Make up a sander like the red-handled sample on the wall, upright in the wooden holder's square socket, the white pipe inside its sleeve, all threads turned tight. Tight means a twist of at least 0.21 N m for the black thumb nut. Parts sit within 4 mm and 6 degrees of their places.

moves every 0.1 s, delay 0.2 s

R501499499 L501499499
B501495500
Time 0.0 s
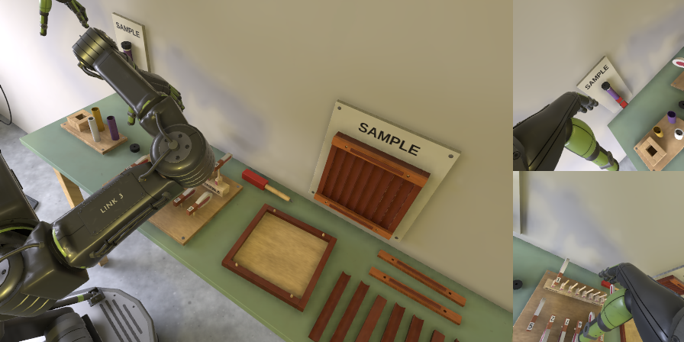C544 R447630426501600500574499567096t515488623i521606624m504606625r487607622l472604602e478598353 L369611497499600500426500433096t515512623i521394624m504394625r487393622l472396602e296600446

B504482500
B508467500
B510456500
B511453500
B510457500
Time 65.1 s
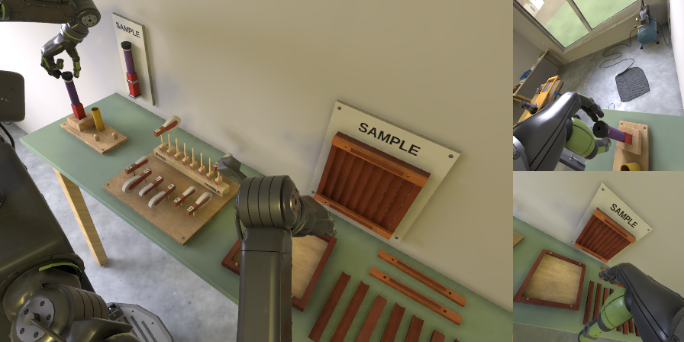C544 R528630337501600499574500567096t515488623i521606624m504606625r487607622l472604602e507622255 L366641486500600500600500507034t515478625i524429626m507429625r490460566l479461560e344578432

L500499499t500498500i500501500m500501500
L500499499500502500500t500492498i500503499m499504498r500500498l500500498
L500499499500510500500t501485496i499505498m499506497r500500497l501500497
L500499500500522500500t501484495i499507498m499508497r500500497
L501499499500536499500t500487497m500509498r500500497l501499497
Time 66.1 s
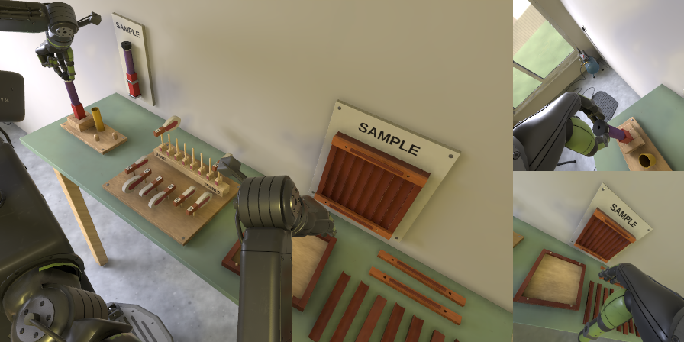C544 R528630337501600500574500567096t515488623i521606624m504606625r487607622l472604602e507622255 L367642486500600500574500433024t517473624i523434625m506433625r490460560l479460555e326582425

L502498499501552500500l500499498
L501498499501551500500
L500497499500550500500r499499499l500499499
L500497499500549500500
L500497499501547500500
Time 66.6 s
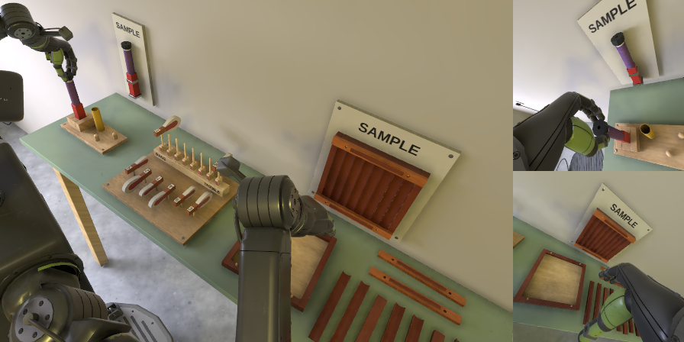C544 R528630337501600500574500567096t515488623i521606624m504606625r487607622l472604602e507622255 L367642485500600500486500401023t517472624i523435625m506433625r490459557l478459552e305599415

L500498500501547500500t498482495r500498499
L500498500501549501500t497485496i500506499m500508498
L499499500500551501500t497488497i500505499m501507498
L499499500500551501500
L500499500500552500500
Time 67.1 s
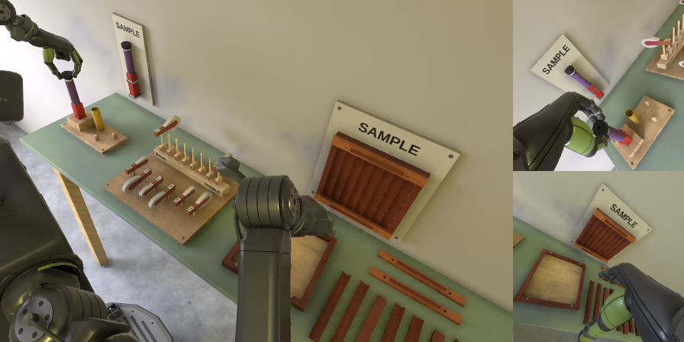C544 R527630337501600500574500567096t515488623i521606624m504606625r487607622l472604602e507622255 L366642485500600500413500450024t515473624i524435625m506432625r490457556l478458551e301615418

L500499500500549500500t499486496
L500499500501543501500t500485496
L500499500501530501500m499508497
L500499499500513501500t500486496
L500499499t500489497i499504499m500507498
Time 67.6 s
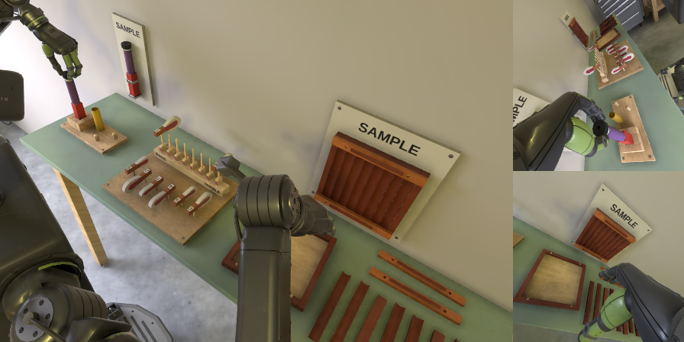C544 R528630337501600499574500567096t515488623i521606624m504606625r487607622l472604602e507622255 L366642485501600500406501535024t515473624i524435625m507432625r490457556l478458551e315628438

Lt500491498i499503499m500506498
L500499499
hold
Lt500493498i500502499m500504498
Lt500498500i500501500m500501500
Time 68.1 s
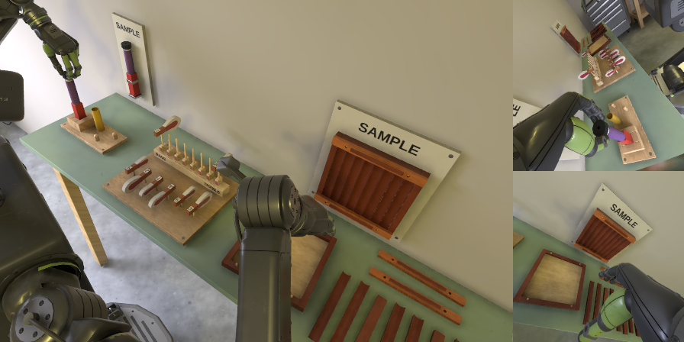C544 R528630337501600499574500567096t515488623i521606624m504606625r487607622l472604602e507622255 L366642485500600500409500541024t515473624i524435625m506432625r490457556l478458551e318631441

L501499499500498500500t500501500i500499500m500499500
L501499499500488500500t500503500i500497500m500497500
L500499499500476500500t500505500i500494500m500495500
L500498498500463500500t500506500i500493500m500494500r500500503l500500503
L501498498500454500500t500504500m500497500r500502506l500501504e467474459
L501499498500449500500r500504505
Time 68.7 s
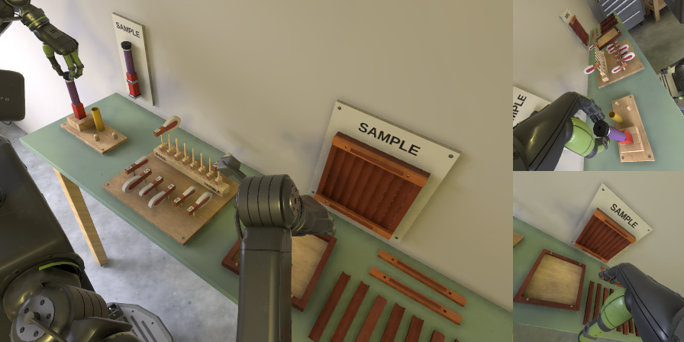C544 R528630337501600499574500567096t515488623i521606624m504606625r487607622l472604602e507622255 L366642485500600500403500523032t515477624i524431625m506429625r490457556l478458551e313627437

L502499499501448500500r500502505l501502505
L502500500501449500500r500501505
L502500500500450499500r500499503
L502500500500451499500r500500502l500500501
L502499500500452499500l500500501
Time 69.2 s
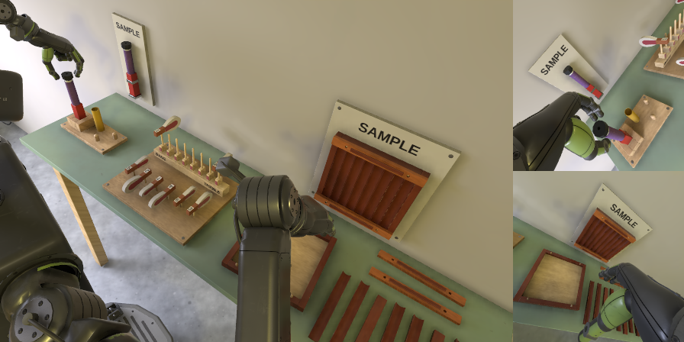C544 R527630337501600500574500567096t515488623i521606624m504606625r487607622l472604602e507621255 L366642485499600500423499437040t515481624i524426625m506426626r490460564l479461558e300612417

L502500501500452499500
L501500501500451500500
L500500501500449500500
L500500502500447500500
L499500502499448500500e544469521
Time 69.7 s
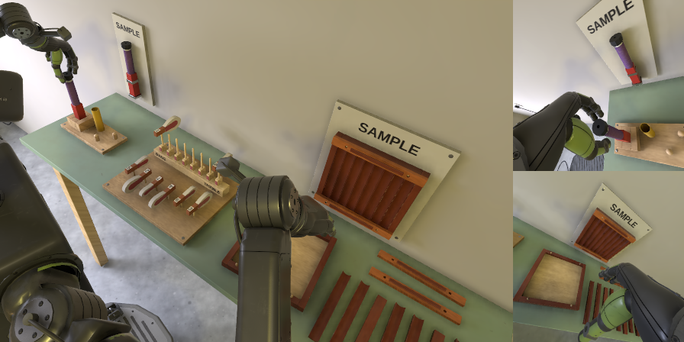C544 R528630337501600500574500567096t515488623i521606624m504606625r487607622l472604602e507621255 L367642485499600500502500400040t515481624i524426625m506426626r490460566l478461559e307594413

L499501502499447500500
L499500502500447500500
L499500501500448500500
L498500501500452500500e541491517
L498500501500458500500
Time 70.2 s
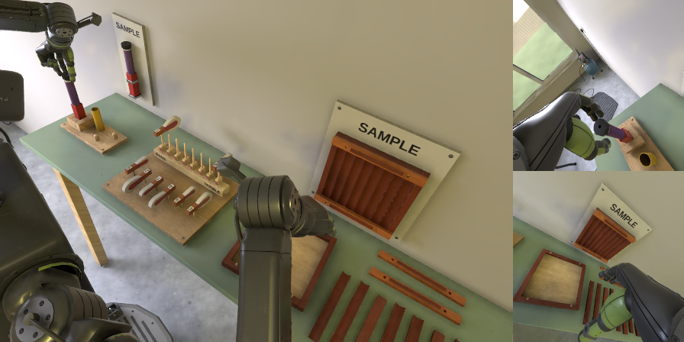C544 R528630337501600499574500567096t515488623i521606624m504606625r487607622l472604602e507621255 L367642486500600500585500447040t515481624i524426625m506426626r490460566l478461559e330579424

L499500500500472500500
L499500500500489500500
hold
hold
L499498499t500497500i500502500m500503500
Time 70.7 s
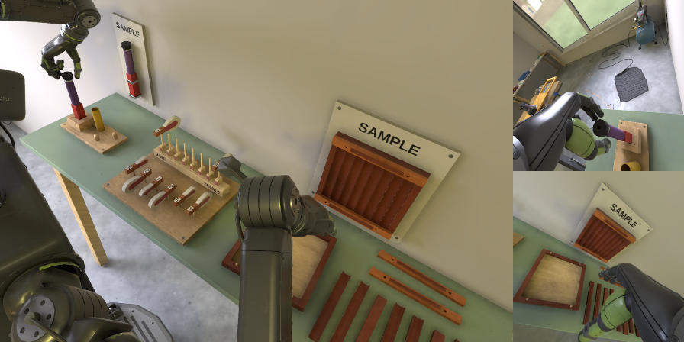C544 R528630337501600499574500567096t515488623i521606624m504606625r487607622l472604602e507621255 L367642486500600500600500506040t515481624i524426625m506426626r490460566l478461559e345577431

Lt500495500i500504500m500505500
Lt500495500m500505500
L500499499t500496500i500504500m500506500
Lt500496500i500504500m500505500
L500499499500502500500t500496500i500504500
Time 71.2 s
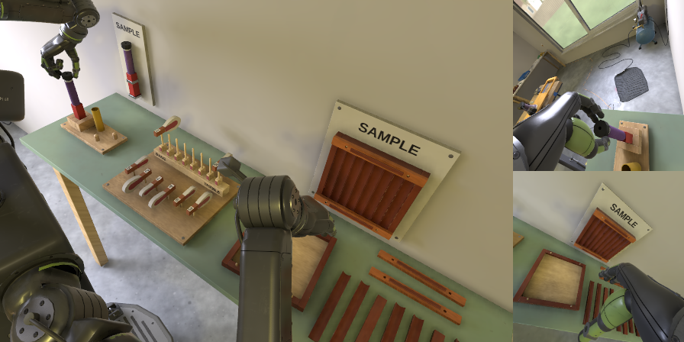C544 R528630337501600500574500567096t515488623i521606624m504606625r487607622l472604602e507621255 L366642486500600500600500505032t515477624i524430625m506430626r490460566l478461559e345577431

L500499500500511500500t501496499i499500500m500502499
L500499500500522500500t501489497i499503499m500506497r500499498l500500498
L500500499500536500500t501482495i499506498m500509496r500500497l501500497
L501499498500547499500t500482495i499508498m500510496r500500497
L501499497500551499500t500481495i499509498m500511497r500500497l501499498
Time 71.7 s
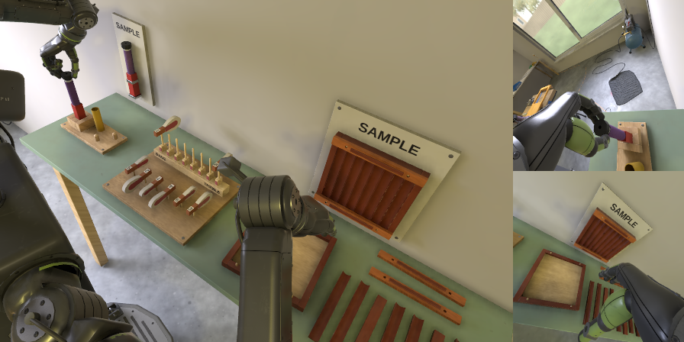C544 R528630337501600499574500567096t515488623i521606624m504606625r487607622l472604602e507621255 L367641486500600500599500488025t516474624i523433625m506433625r490460566l478461559e341577429

L502499498501552499500t499484496i499507499m499510497r500500497l501500498e452520479
L502499498501552500500t499482494i499508498m499510496r500500497l500500498
L502499498500552500500t499482495r500500497l500500498
L501498498500552500500t499484495i500506498m500509497l500500498e460534480
L501498498501552500500t499485495m500508497r500499497l500499498
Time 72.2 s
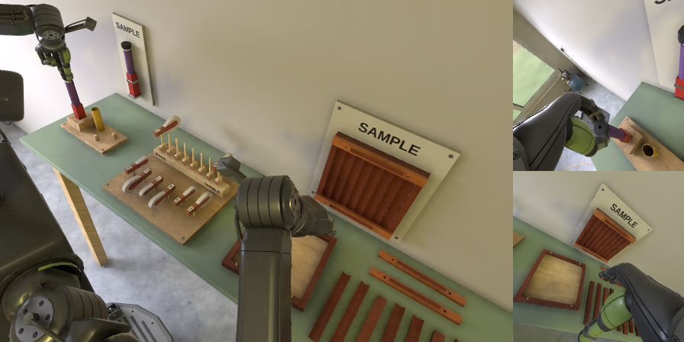C544 R528630337501600500574500567096t515488623i521606624m504606625r487607622l472604602e507621255 L367642485500600500550500414024t516473624i523434625m506434625r490460561l479460555e317586419

L500498499501551500500t498485496l500499498
L500497500500549500500
L500497500500547500500t499482495m500509497r500499499l500499499
L500498500501547500500
L499498500501548501500r499499499
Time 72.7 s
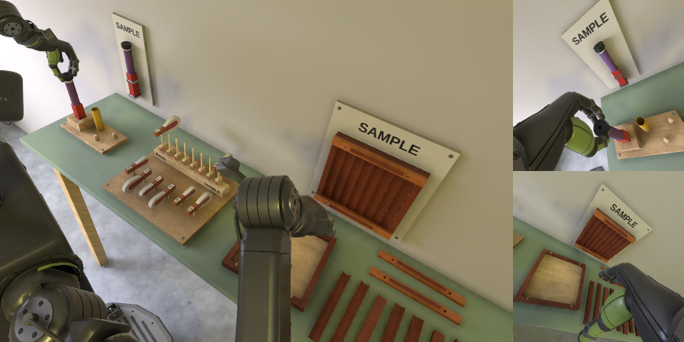C544 R527630337501600500574500567096t515488623i521606624m504606625r487607622l472604602e507621255 L366642484500600500459500409024t515473624i524434625m506434625r490459557l479459552e301604412

L499498500501550501500t499486496i499505499m500508497r499499499
L500499500500552501500t499488497i499504500m500507498
L500499501500552501500t499487496i499505499m500508497r500499499
L500499501500549500500t499485496m500509497
L500500500500544500500
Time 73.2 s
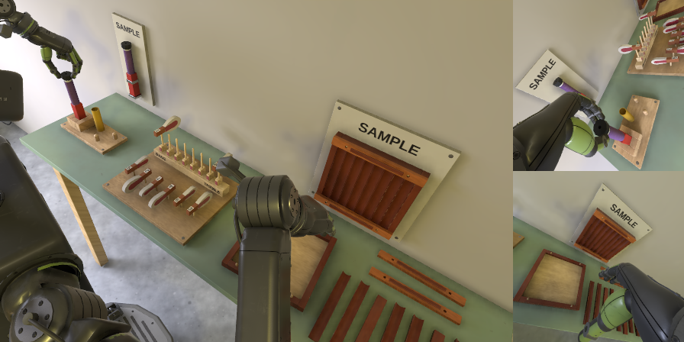C544 R527630337501600500574500567096t515488623i521606624m504606625r487607622l472604602e507621255 L366642484500600500403500477024t515473624i523434625m506434625r490458556l478458551e304620425

L500500499500531501500t499486496m500508497
hold
L499499499t499489497i500504499m500507497
L499499499500500501500t499491498i500502499m500506498
hold
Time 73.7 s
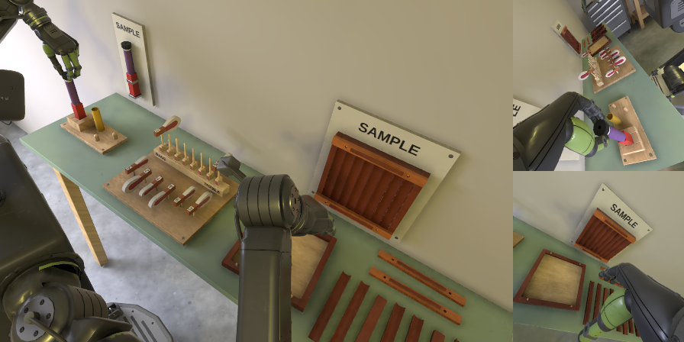C544 R528630337501600499574500567096t515488623i521606624m504606625r487607622l472604602e507621255 L366642485500600500409501541024t515473624i523434625m506433626r490457556l478458551e318630441

Li500503499
Lt499495499i500502500m500503499
Lt500501500i500500501m500499500
L500499499501493500500t500502500i500498500m500498500
L501499499501483500500t500504500i500496500m500496500
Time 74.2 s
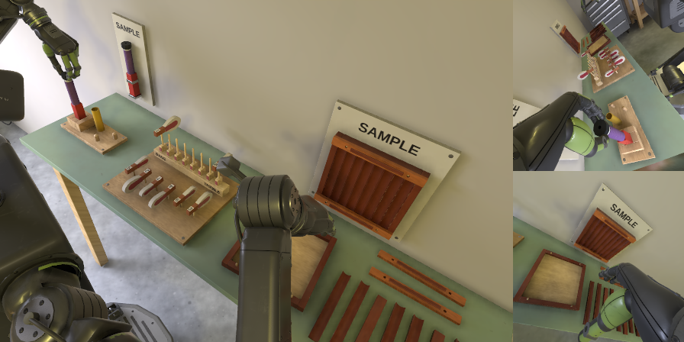C544 R528630337501600499574500567096t515488623i521606624m504606625r487607622l472604602e507621255 L365642485500600500409500541025t514474624i524434625m506433626r490457556l478458551e318630441

L501498498500470500500t500506500i500493500m500493500r500502502l500501502
L501498498500457500500m500495500r500501503l501503503e466474460
L501498498500450500500t500502500r500500505l501502505
L501499498500448499500r500501506l500501503
L502500499500448499500r500501503l500500502
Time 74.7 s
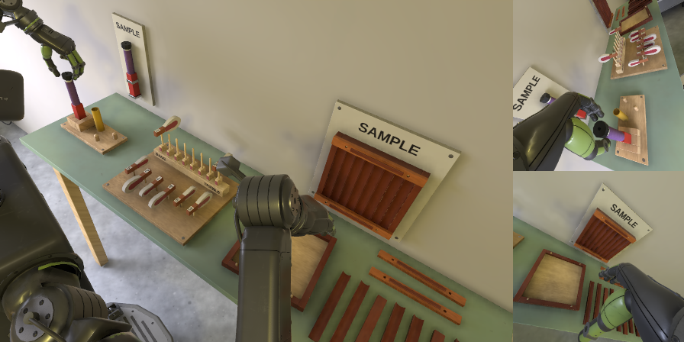C544 R528630337501600499574500567096t515488623i521606624m504606625r487607622l472604602e507621255 L366642485499600500401499489039t514480624i524426626m507426626r490459558l479461553e307622430

L502500499501449499500r500500502l500500502
L502499500501451500500r500500502
L502499500500453500500l501500502
L502500500500453499500r500500502
L502500501500451499500r500500502l500500502
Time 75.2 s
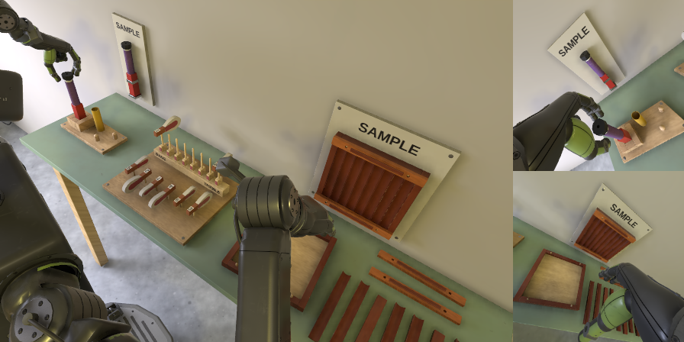C544 R527630337501600500574500567096t515488623i521606624m504606625r487607622l472604602e507621255 L366642484499600500451499413039t514480624i524426626m507426626r490459564l478461557e300606412

L501500502499449499500
L501500502499448500500l500500501e537464516
L500500502500448500500
L500500502500448500500e542479525
L499501502500448500500
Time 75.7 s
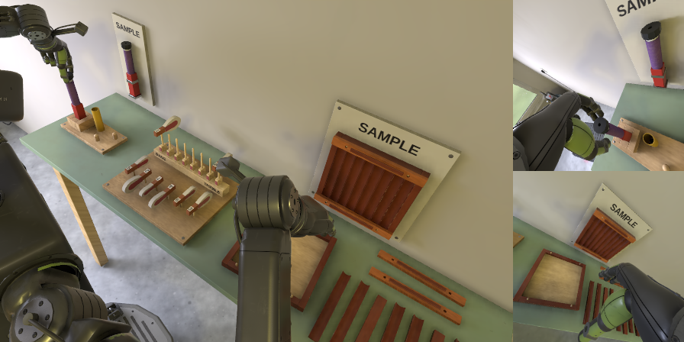C544 R528630337501600499574500567096t515488623i521606624m504606625r487607622l472604602e507621255 L367641485499600500541500409039t514480624i524426626m507426626r490459566l478461560e314586415

L498501502500447500500
L498500501500448500500
L498500501500454500500
L499500501500464500500
L499499500500481500500
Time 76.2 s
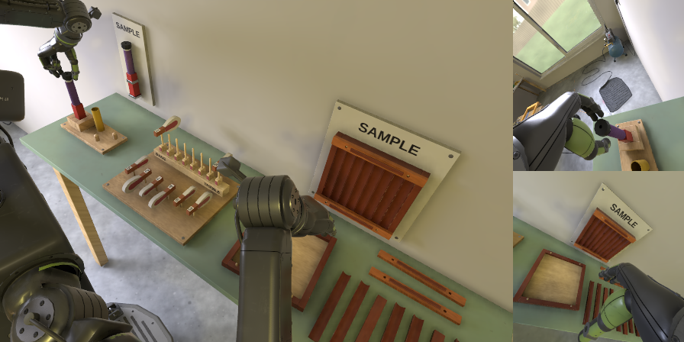C544 R528630337501600499574500567096t515488623i521606624m504606625r487607622l472604602e507621255 L367642485500600500598500481039t514480624i524426626m507426626r490459566l478461560e337577427

L499499500500495500500
hold
hold
Lt501495500i500506500m500506500
hold
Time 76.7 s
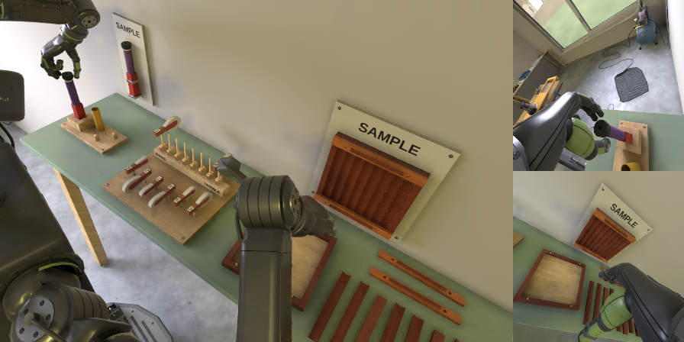C544 R528630337501600500574500567096t515488623i521606624m504606625r487607622l472604602e507621255 L367642486500600500600500506039t514480624i524426626m507426626r490459566l478461560e345577431

Lt500495500i500506500m500506500
Lt500496500i500504500m500505500
L500499500t500496500
L500499500500502500500t501494499i499503499m500503499r500500499l501500499
L500500500500511500500t501486496i499507498m499506497r500500497l501500497
L500500499500522500500t501483495i499508497m499508496
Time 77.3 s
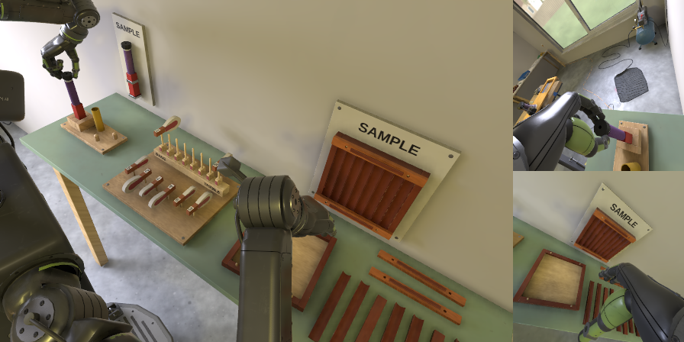C544 R528630337501600500574500567096t515488623i521606624m504606625r487607622l472604602e507621255 L367642486500600501600500505027t515475625i524433626m507433626r490459566l478461560e345577431

L501499499500536500500t501485496i499508498m500507497r500500497l501500497
L501499499500547499500t501482495i499511497m500509497r500500497l501500497
L501499498500551499500t501481494r500500497
L501499498500552500500r500500497l500500498
L501499498500552500500e453527480
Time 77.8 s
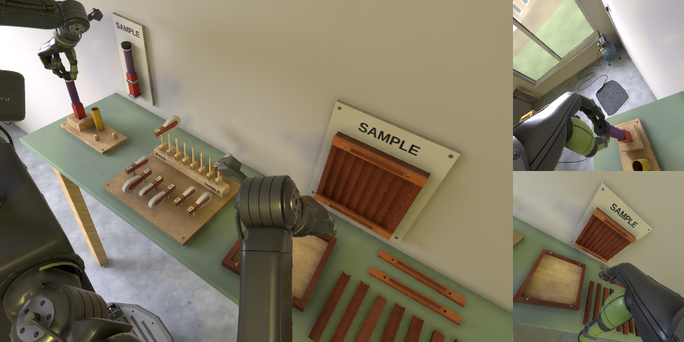C544 R528630337501600499574500567096t515488623i521606624m504606625r487607622l472604602e507621255 L367642486500600500590500456024t516473624i524434625m506435625r490459562l479461556e333578426

L502498498500551500500t500483495m500508497r500499497l500499498
L502498498501552500500
L501498499501552500500t500484496i498509498m500507498
L500498499500550500500r499499498l500499499
L500497499500548500500t499485496m500506498
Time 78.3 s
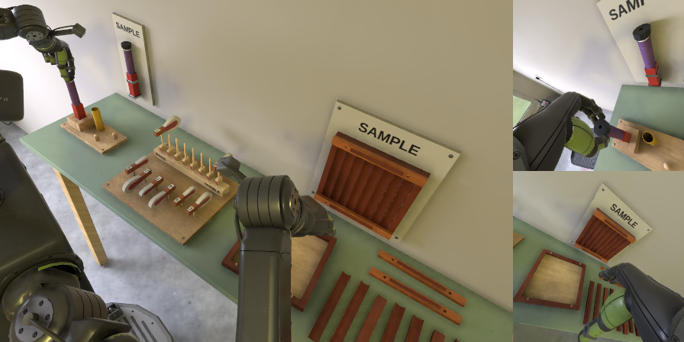C544 R528630337501600500574500567096t515488623i521606624m504606625r487607622l472604602e507621255 L367642485500600500514500401024t516473624i524434625m506435625r490459558l479460552e308594415

L500497500501548500500t499486496i499508498r500499499l500499499
L499498501501547500500t499488497i499507498m500505498r500499499
L499499500500548501500
L500499500500550501500t500489497
L500499501500552500500i499506498m500504498
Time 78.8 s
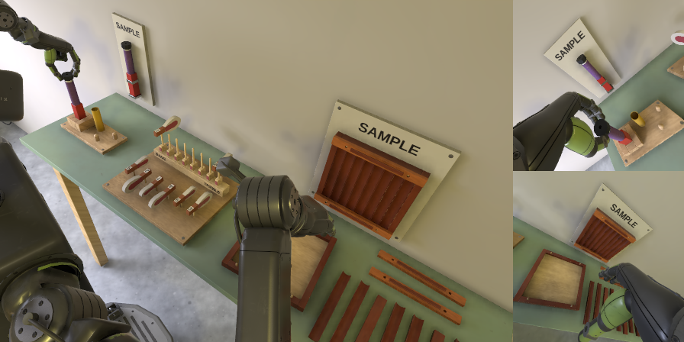C544 R528630337501600500574500567096t515488623i521606624m504606625r487607622l472604602e507621255 L366642485500600500430500428024t515474624i524434625m506435625r490458556l478459551e300611415

L500499501501552500500
L500499500501549501500t500487497i499507499m500505499
L500499500500543501500t500484496i499509498m500507498
L500499500500530501500t500482495i499510497m500509497
L500499499500514501500t500483495m500508497
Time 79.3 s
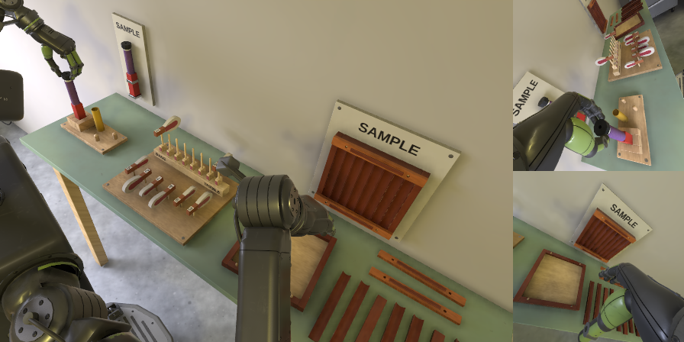C544 R528630337501600500574500567096t515488623i521606624m504606625r487607622l472604602e507621255 L366642485500600500401500515024t515474624i524434625m506434625r490457556l478459551e311625434

Lt500485496i499508498m499507497
Lt500486496
Lt500486497i499507498m500506498
Lt500487497
hold
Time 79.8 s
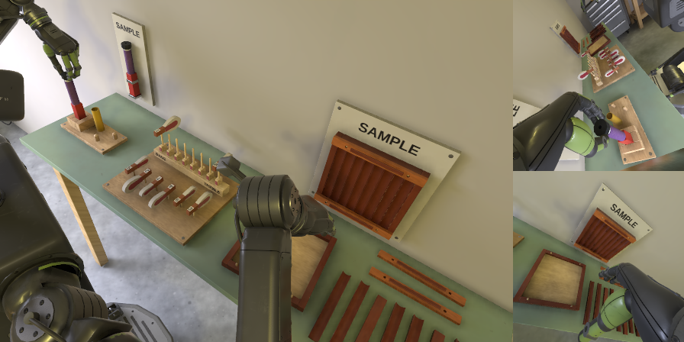C544 R528630337501600499574500567096t515488623i521606624m504606625r487607622l472604602e507621255 L366642485500600500409500541024t515474624i524434626m506435625r490457556l478459551e318630441

L501498499t500487497m500505498
Lt500488497i499506498
L501498499
hold
Lt501487497
Lt500491498i499505499m500504499
Lt500497500i500501500m500501500
L501498499500497500500t500501500i500499500m500499500
L501499499500488500500t500503500i500497500m500497500
L500499499500477500500t500505500i500495500m500494500r500500501
L500499498500463500500t500506500i500493500m500492500r500503503l501502503
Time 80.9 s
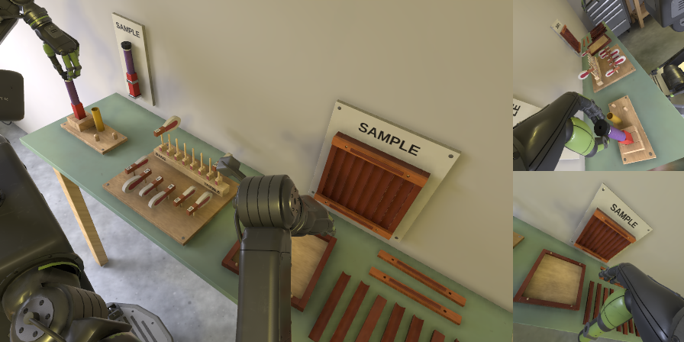C544 R528630337501600499574500567096t515488623i521606624m504606625r487607622l472604602e507621255 L366642485500600500408500539027t515475625i524433625m507434626r490457556l478459551e318630441

L500499498500453500500t500503500i500495500m500495500r500502506l500502505e466473458
L500499498501449500500i500498500r500501504l500501504
L501499499501448500500r500500503l500500502
L502500499500449499500r500500502l500500502
L503500499500451499500r500500502
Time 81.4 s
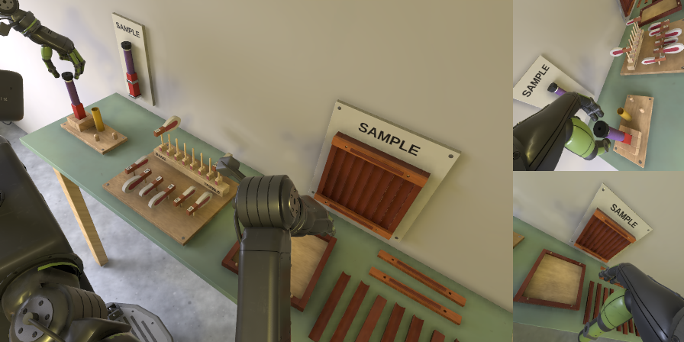C544 R527630337501600499574500567096t515488623i521606624m504606625r487607622l472604602e507621255 L366642485499600500404499470040t514481624i524426625m507426626r490460561l478461555e303618424

L502499499500452500500r500500502
L502500500500452500500r500500502l501500502
L502500501500452499500r500500502
L501500501500451499500r500500502
L501500501500449500500l500500501e533462512
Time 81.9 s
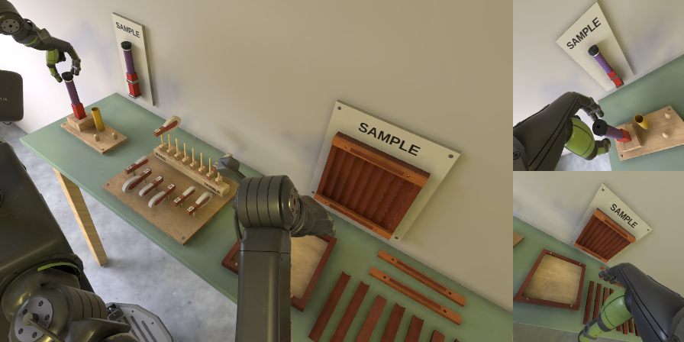C544 R528630337501600500574500567096t515488623i521606624m504606625r487607622l472604602e507621255 L366642484499600500467499406039t514481624i524426625m507426626r490460564l478461558e302600411

L500500502500448500500
L500500502500448500500e546468520
L500501502500448500500e544480525
L499501502500448500500e541490528
L498501502499447500500
